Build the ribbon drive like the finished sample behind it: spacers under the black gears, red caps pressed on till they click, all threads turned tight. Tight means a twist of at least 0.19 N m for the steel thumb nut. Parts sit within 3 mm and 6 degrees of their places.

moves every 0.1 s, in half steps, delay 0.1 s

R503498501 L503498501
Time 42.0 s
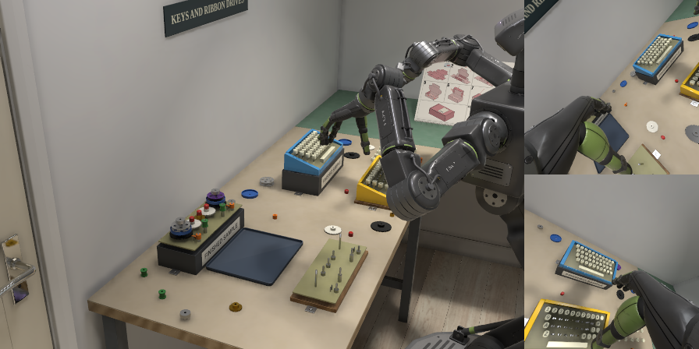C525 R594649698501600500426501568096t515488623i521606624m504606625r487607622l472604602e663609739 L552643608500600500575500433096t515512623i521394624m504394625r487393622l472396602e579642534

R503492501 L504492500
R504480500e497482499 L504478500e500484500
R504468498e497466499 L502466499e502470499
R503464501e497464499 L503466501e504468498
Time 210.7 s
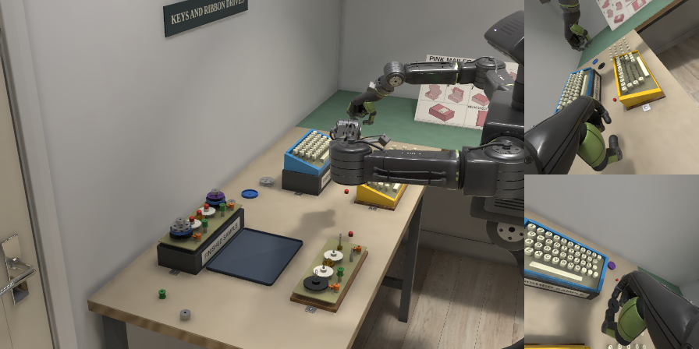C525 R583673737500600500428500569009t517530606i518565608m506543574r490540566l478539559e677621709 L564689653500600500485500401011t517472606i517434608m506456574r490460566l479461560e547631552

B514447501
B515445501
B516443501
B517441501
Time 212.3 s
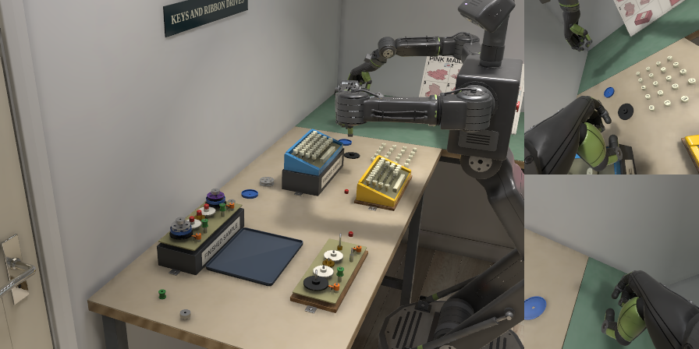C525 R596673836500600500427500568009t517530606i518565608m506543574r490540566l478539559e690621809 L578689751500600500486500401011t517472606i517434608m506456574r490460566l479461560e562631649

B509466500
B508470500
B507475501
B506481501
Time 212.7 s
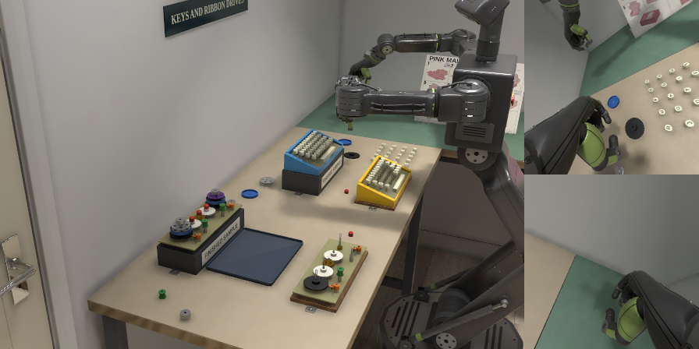C525 R597673850500600500427500568009t517530606i518565608m506543574r490540566l478539559e692621825 L579689766500600500486500401011t517472606i517434608m506456574r490460566l479461560e564631665

B504487500
B502492500
hold
hold
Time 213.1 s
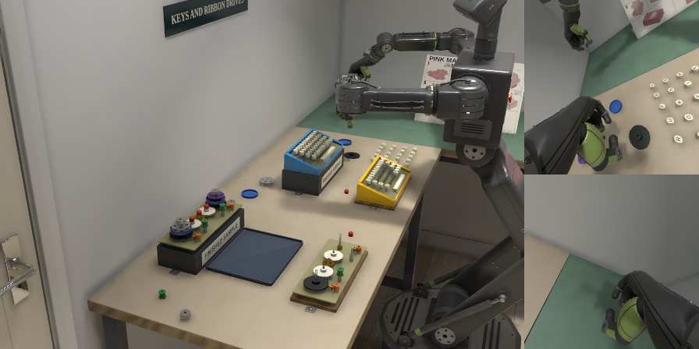C525 R598673856500600500427500568009t517530606i518565608m506543574r490540566l478539559e693621832 L580689771500600500486500401011t517472606i517434608m506456574r490460566l479461560e565631671

hold
hold
hold
R502498499 L504514500
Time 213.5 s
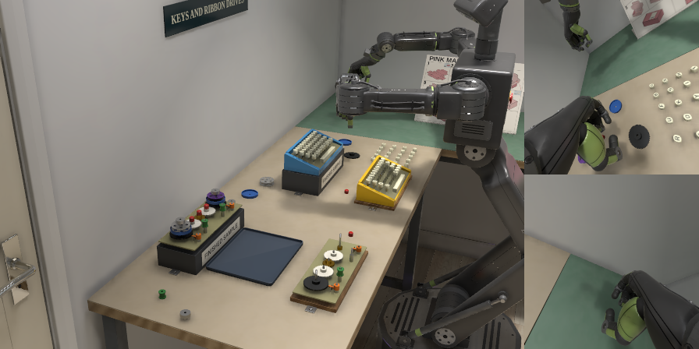C525 R598673855500600500427500568009t517530606i518565608m506543574r490540566l478539559e693621832 L580689771500600500486500401011t517472606i517434608m506456574r490460566l479461560e565631671

L506532499
L510554498500502500500
L511570500
L512576502
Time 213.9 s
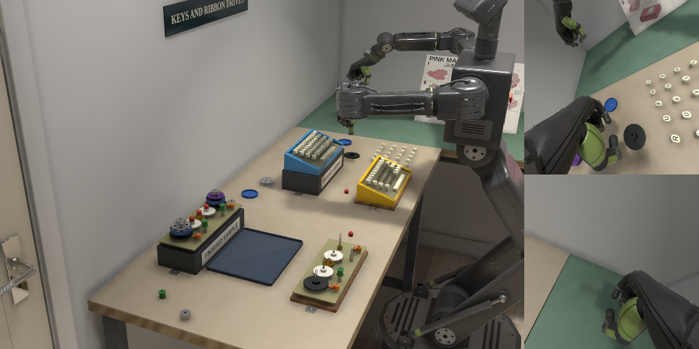C525 R598673855500600500427500568009t517530606i518565608m506543574r490540566l478539559e693621832 L582698771500600500485500401011t517472606i517434608m506456574r490460566l479461560e566635672

L512572502501502502500e511536515
L509554501
L506536499
L504520498
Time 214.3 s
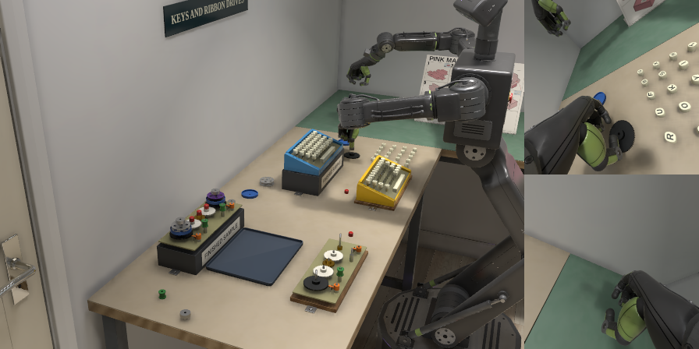C525 R598673855500600500427500568009t517530606i518565608m506543574r490540566l478539559e693621832 L584712772500600500484500401011t517472606i517434608m506456574r490460566l479461560e568643675

L503510497
hold
hold
hold
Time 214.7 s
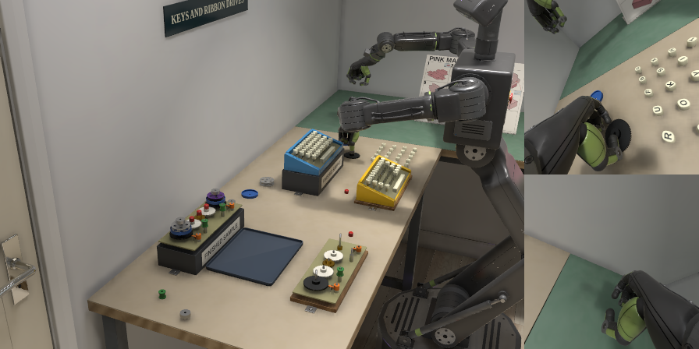C525 R598673855500600500427500568009t517530606i518565608m506543574r490540566l478539559e693621832 L584714772500600500484500401011t517472606i517434608m506456574r490460566l479461560e568645675

hold
hold
L500496496
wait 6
Lt500505500i500496500
L501500497
L497504499
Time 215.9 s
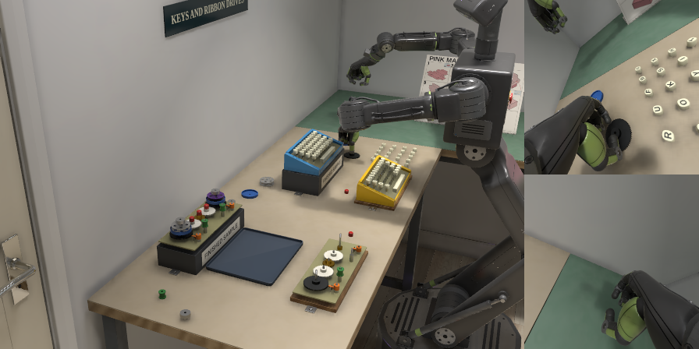C525 R598673855500600500427500568009t517530606i518565608m506543574r490540566l478539559e693621832 L584714772500600500484500401013t517473606i517433608m506456574r490460566l479461560e568645675

L496506500499500498500
L497508499
L499508498
L501506497
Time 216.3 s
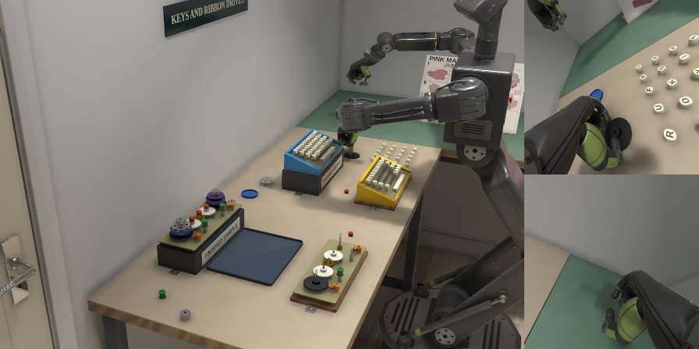C525 R598673855500600500427500568009t517530606i518565608m506543574r490540566l478539559e693621832 L583715772500600500484500401018t517477606i517430608m506456574r490460566l479461560e569646675

L501504497
hold
hold
hold
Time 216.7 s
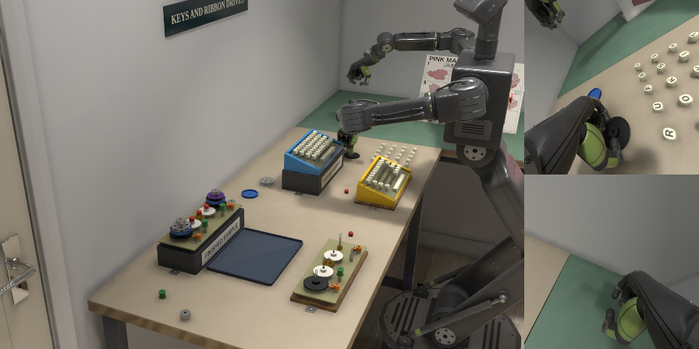C525 R598673855500600500427500568009t517530606i518565608m506543574r490540566l478539559e693621832 L583717772500600500484500401018t517477606i517430608m506456574r490460566l479461560e569647676

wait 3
L502496495t500495500i500505500
hold
Li500505500
Li500505500
Lt500499500i500505500
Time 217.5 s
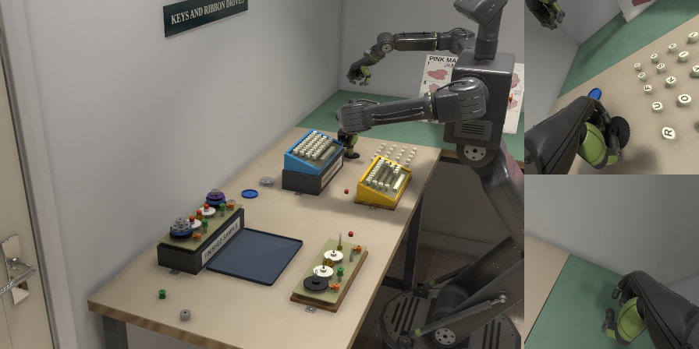C525 R598673855500600500427500568009t517530606i518565608m506543574r490540566l478539559e693621832 L583717772500600500484500401012t517472606i517435608m506456574r490460566l479461560e569646675

Lt501498500i501505500
Lt501497500i501505500
Lt500496500i500505500
Lt500500499i500501500
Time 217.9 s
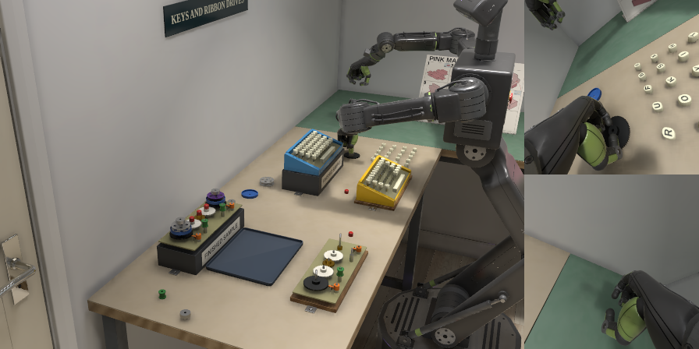C525 R598673855500600500427500568009t517530606i518565608m506543574r490540566l478539559e693621832 L583717772500600500484500401007t518470606i518440608m506456574r490460566l479461560e569646675

Lt500498498i501503498m500500499r500500499l500500499
Lt500496498i501504497m500500497r500500497l501500497
hold
L501496497t500495498i501506497m500500497r500500497l501499497
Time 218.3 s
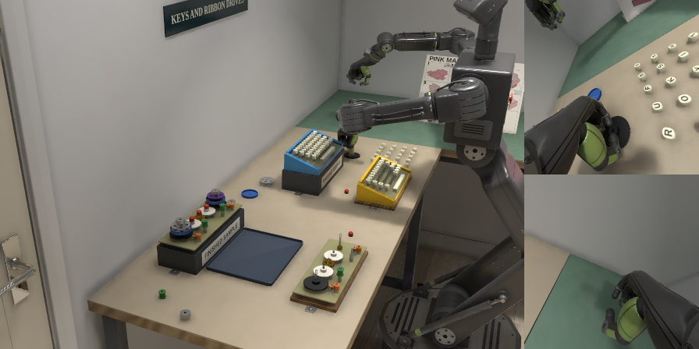C525 R598673855500600500427500568009t517530606i518565608m506543574r490540566l478539559e693621832 L583716772500600500484500401007t518470606i519440608m506456573r490460565l478461559e569646675

L500490496m500500497r500500497l501499497
L500480496m500500497
L499468487m500500497r500500497l500500498
L498458479m500500497r500499497l500500498
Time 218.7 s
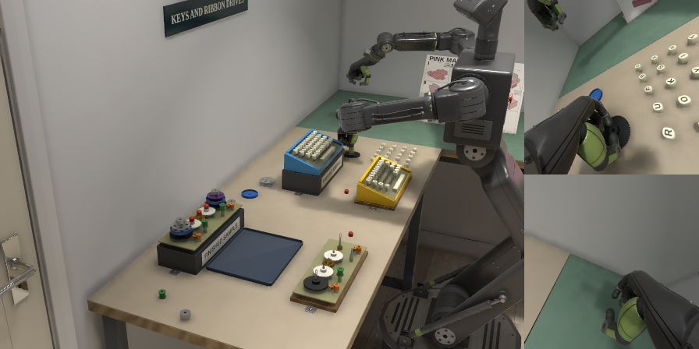C525 R598673855500600500427500568009t517530606i518565608m506543574r490540566l478539559e693621832 L583715772500600500484500401006t518469607i518440608m506456569r490460561l479460555e568645675

L496446469
L494436461m500500497r500499498l500499498e484460461
L490424452e483454455
L490416446e484448448
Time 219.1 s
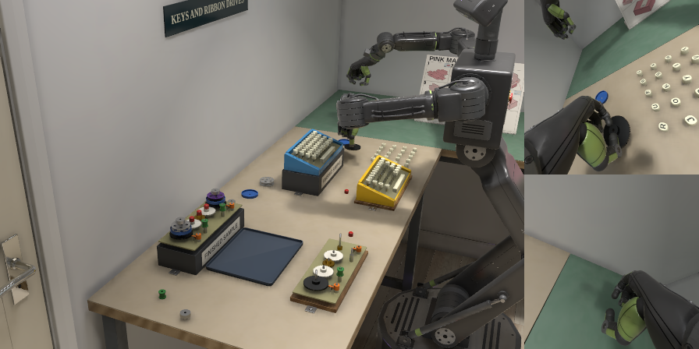C525 R598673855500600500427500568009t517530606i518565608m506543574r490540566l478539559e693621832 L582704766500600500484500401006t518469607i518440608m506456566r490459558l479460553e565639668

L491416443500502500500m500499498r500499499l500499499
L490420441
L490438435
L486456426r499499499
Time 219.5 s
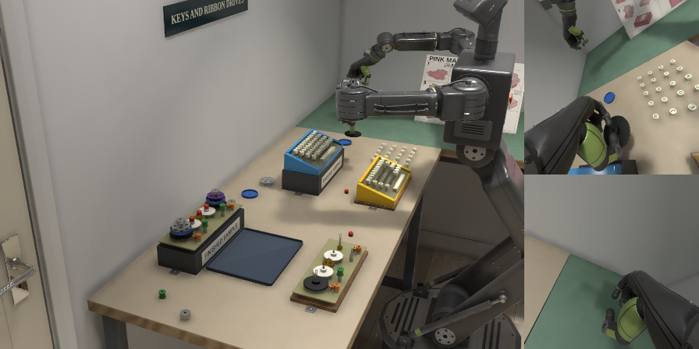C525 R598673855500600500427500568009t517530606i518565608m506543574r490540566l478539559e693621832 L579687754500600500484500401006t518469607i518440608m506455563r490458557l478459552e563629655

L482472412499500498500e503488416
Re500496500 L480482402e512490406
L480492398e521496402
R501498497 L479498396e528506403
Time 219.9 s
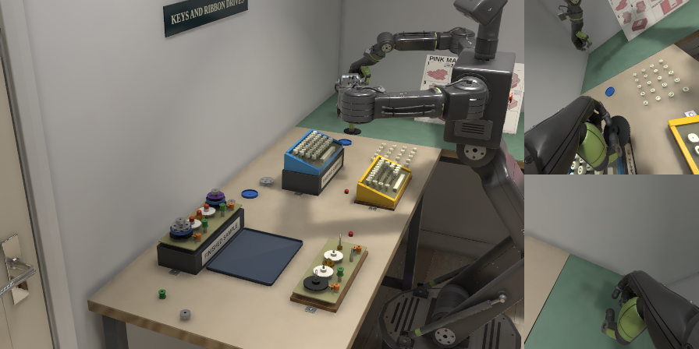C525 R598673855500600500426500568009t517530606i518565608m506543574r490540566l478539559e693621832 L575680736500600500484500401006t518469607i518440608m506455563r490458556l478458551e564625636

L479500396e534508401
L478500398e540504405
L478500398e547504411
L479500396e553506414
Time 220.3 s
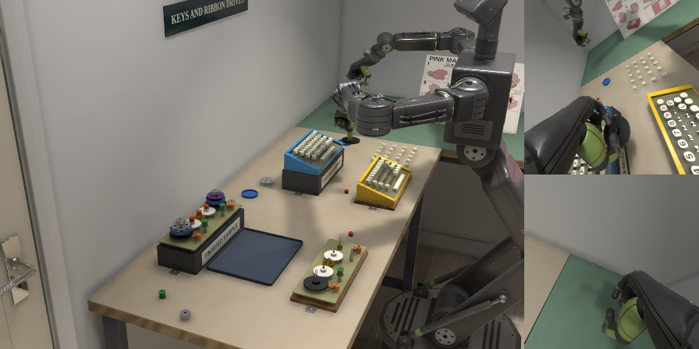C525 R598673855500600500427500568009t517530606i518565608m506543574r490540566l478539559e693621832 L570680714500600500484500401006t518469607i518440608m506455563r490458556l478458551e572626615

L478502396502500499500e558504421
L478502398e559500429
L478502398
L478502398
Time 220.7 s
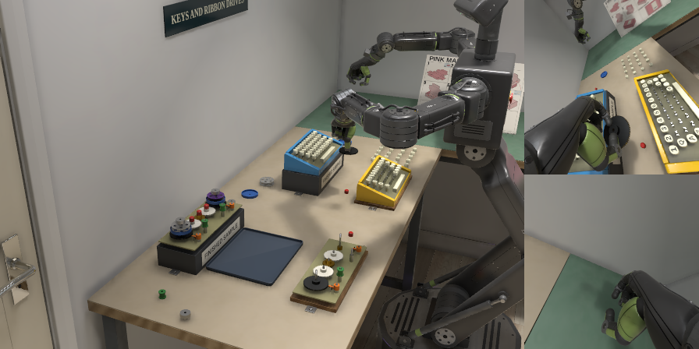C525 R598673855500600500427500568009t517530606i518565608m506543574r490540566l478539559e693621832 L566680691500600501484501401006t518469607i518440608m506455563r490458556l478458551e585627597

L479502396
L478502396
L478504396
L478504398500502500500
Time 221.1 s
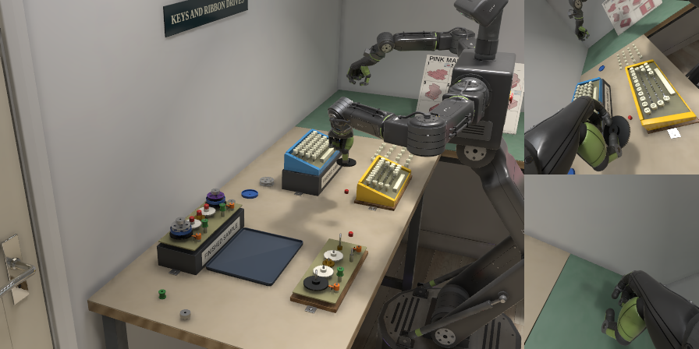C525 R598673855500600500427500568009t517530606i518565608m506543574r490540566l478539559e692621832 L561681669500600500484500401006t518469607i518440608m506455563r490458556l478458551e599627585

L479504400
L479504400
L478506398
L478506398
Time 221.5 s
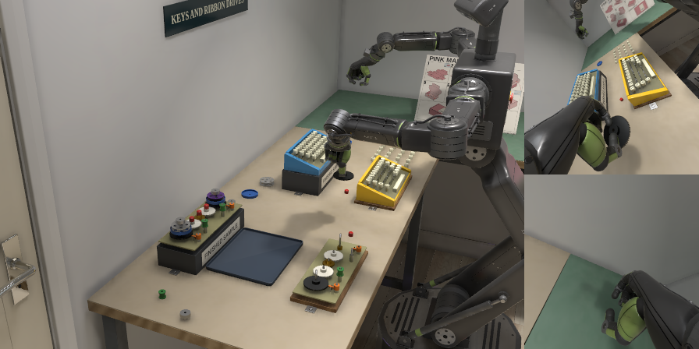C525 R598673855500600500427500568009t517530606i518565608m506543574r490540566l478539559e692621832 L556683646500600500484500401006t518469607i518440608m506455563r490458556l478458551e609626580

L478506396
L479506400501500502500
L478508398
L479510400
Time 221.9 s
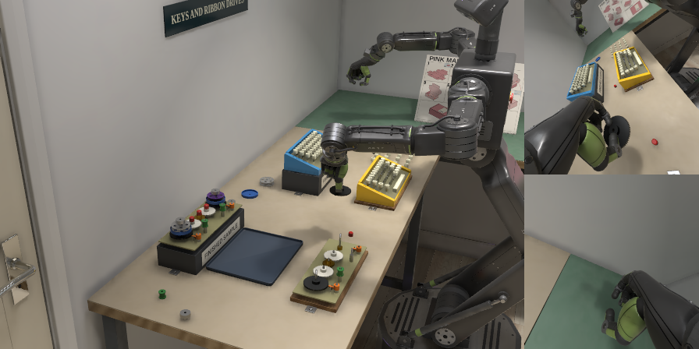C525 R598673855500600500427500568009t517530606i518565608m506543574r490540566l478539559e692621832 L551684624500600501484501401006t518469607i518440608m506455563r490458556l478458551e613626578

L479510405i501506498
L480512413
L484512426498500501500
L487512445
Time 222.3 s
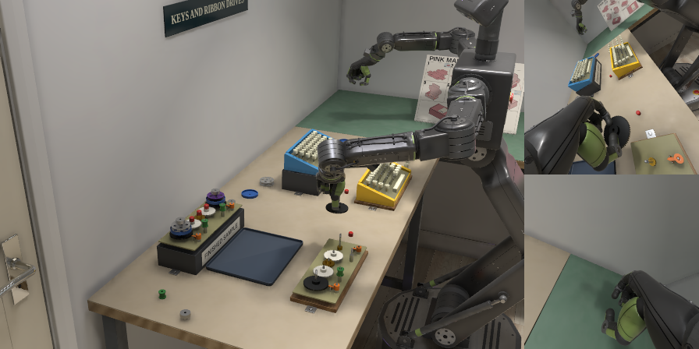C525 R598673855500600500427500568009t517530606i518565608m506543574r490540566l478539559e692621832 L546687603501600501484501401006t518469607i519439609m506455563r490458556l478458551e611626579

L493512464
L498510479
L501504491
hold
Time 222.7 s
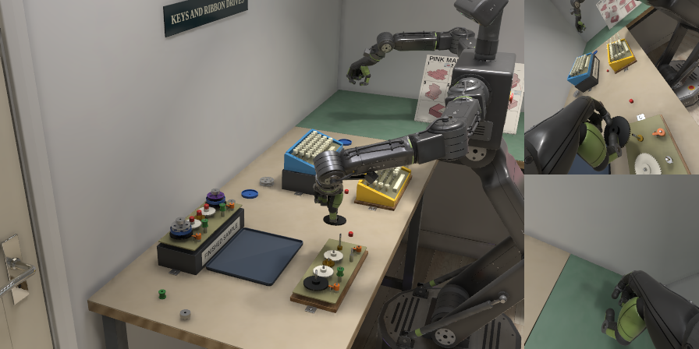C525 R598673855500600500427500568009t517530606i518565608m506543574r490540566l478539559e692621832 L544690594501600500484500401006t518469607i519439609m506455563r490458556l478458551e608627580

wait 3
L501496502
hold
hold
L503498501
hold
L503498501
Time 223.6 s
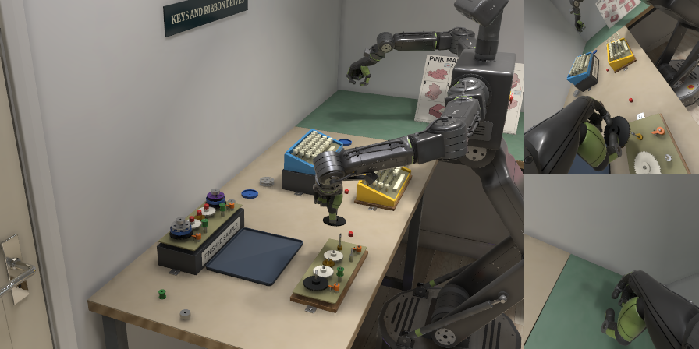C525 R598673855500600500427500568009t517530606i518565608m506543574r490540566l478539559e692621832 L544690594500600500484500401006t518469607i519439609m506455563r490458556l478458551e608627580

B497500500
B491500500
B487499500
B491499500
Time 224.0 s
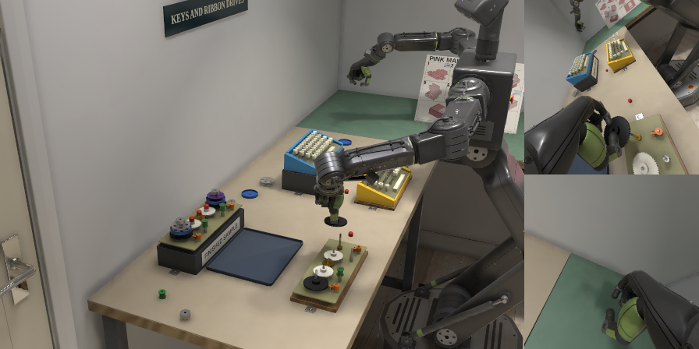C525 R599673854500600500426500568009t517530606i518565608m506543574r490540566l478539559e694621831 L546691593501600500484500401006t518469607i519439609m506455563r490458556l478458551e609627579

hold
hold
hold
hold
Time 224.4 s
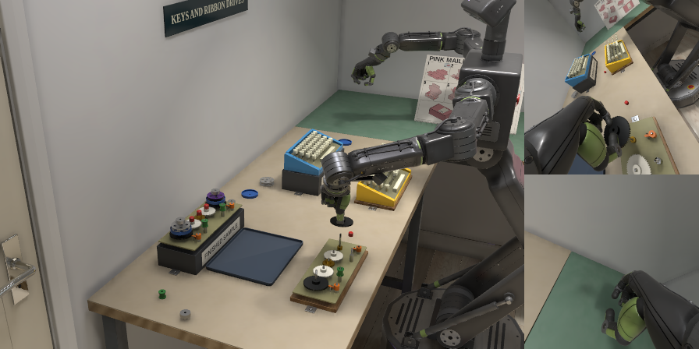C525 R602673853500600500427500568009t517530606i518565608m506543574r490540566l478539559e696621830 L548690592500600500484500401006t518469607i519439609m506455563r490458556l478458551e612627579

hold
hold
hold
hold
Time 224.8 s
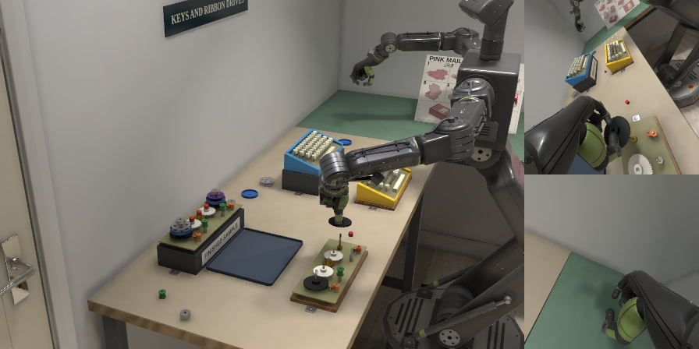C525 R601673853500600500427500568009t517530606i518565608m506543574r490540566l478539559e696621830 L548690592500600500484500401006t518469607i519439609m506455563r490458556l478458551e612627579

hold
L502508499
L506518498
L506518498
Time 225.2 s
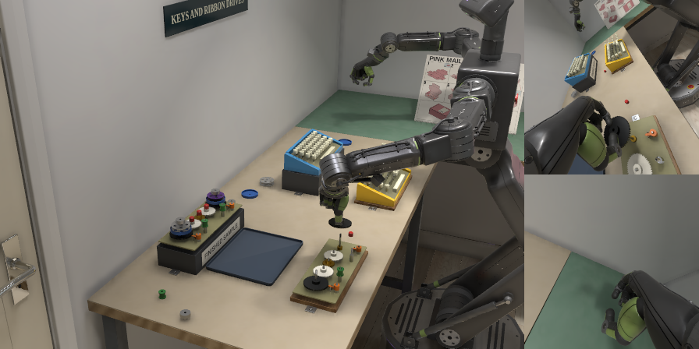C525 R601673854500600500427500568009t517530606i518565608m506543574r490540566l478539559e696621830 L548692592500600500484500401006t518469607i519439609m506455563r490458556l478458551e612627579

L504516498
L503510501
L503504501
L503500501
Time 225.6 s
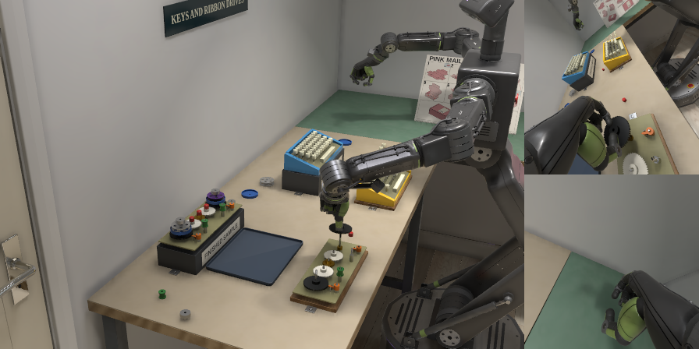C525 R601673853500600500427500568009t517530606i518565608m506543574r490540566l478539559e696621830 L548695592501600500484500401006t518469607i519439609m506455563r490458556l478458551e611628579

Li501507496
hold
hold
hold
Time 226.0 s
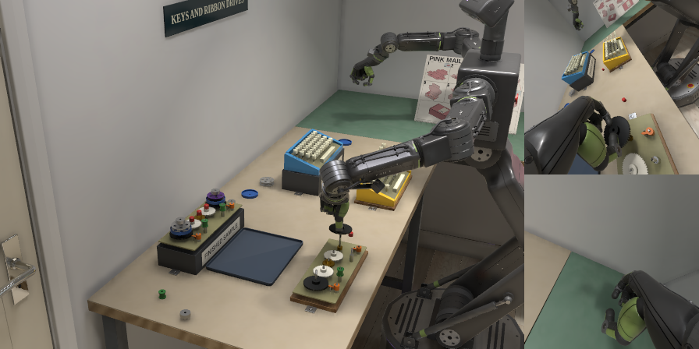C525 R601673854500600500427500568009t517530606i518565608m506543574r490540566l478539559e696621830 L548695592501600500484500401006t518469607i518439609m506455563r490458556l478458551e611628579

hold
hold
L502500495507500501500
L502502490513500501500
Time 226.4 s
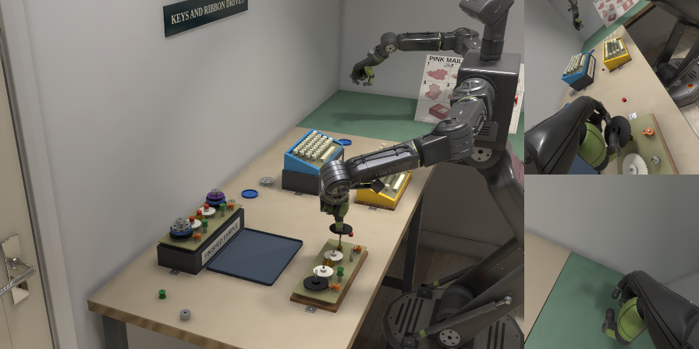C525 R601673854500600500427500568009t517530606i518565608m506543574r490540566l478539559e696621830 L548695592500600501484501401006t518468607i519440608m506455563r490458556l478458551e611628579

L503502492
hold
hold
hold
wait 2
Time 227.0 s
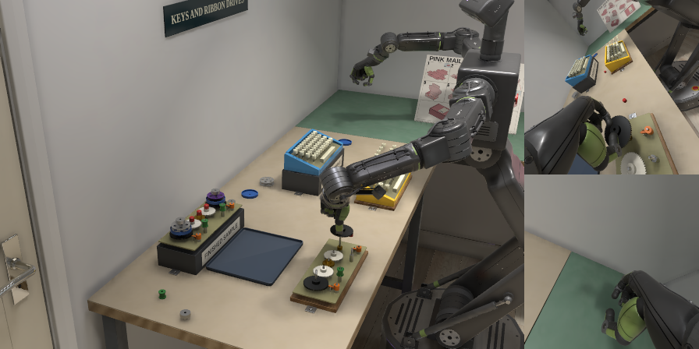C525 R601673854500600500427500568009t517530606i518565608m506543574r490540566l478539559e696621830 L549696591500600506484506402006t518468607i519440608m506455563r490458556l478458551e610628580

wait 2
L501500502496500500500
L500504504494500501500
L500504504496500500500
hold
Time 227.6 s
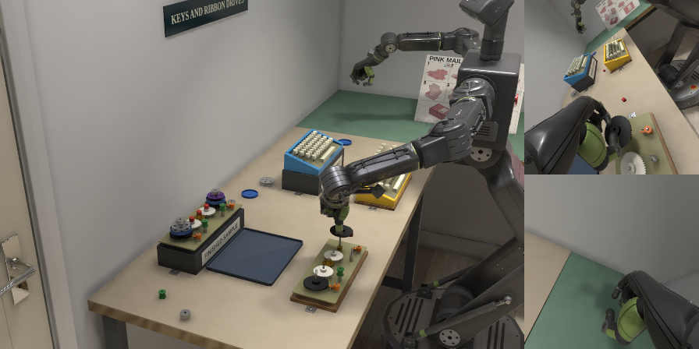C525 R601673854500600500427500568009t517530606i518565608m506543574r490540566l478539559e696621830 L548697591500600504484504401006t518468607i519440608m506455563r490458556l478458551e610628580

L502502499
L502504499
L503504501
L503504501
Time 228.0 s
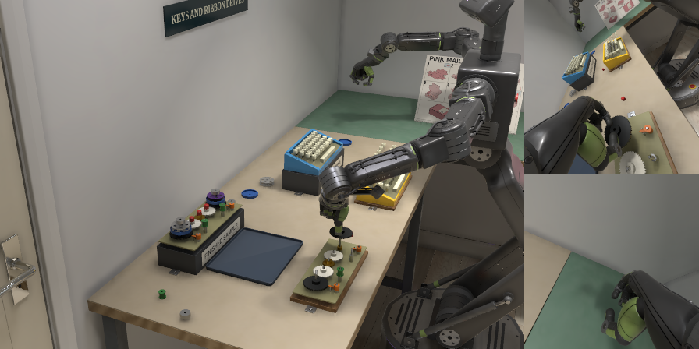C525 R601673854500600500427500568009t517530606i518565608m506543574r490540566l478539559e696621830 L548698591501600503484503401006t518468607i519440608m506455563r490458556l478458551e609628580

L502504499
L502502499
L503500501
hold
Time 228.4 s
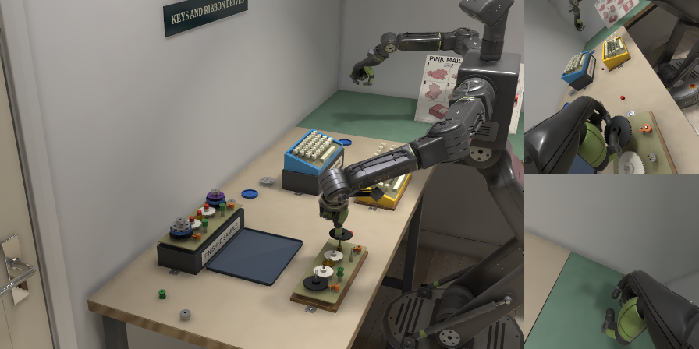C525 R601673854500600500427500568009t517530606i518565608m506543574r490540566l478539559e696621830 L548699591501600503484503401006t518468607i519440608m506455563r490458556l478458551e609629580

hold
L502502499
L502506499
L502508499
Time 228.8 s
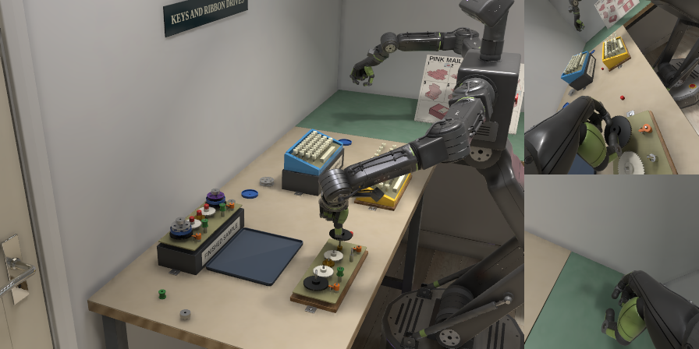C525 R601673854500600500427500568009t517530606i518565608m506543574r490540566l478539559e696621830 L548700591501600503484503401006t518468607i519440608m506455563r490458556l478458551e609629580

L502508499
hold
hold
hold
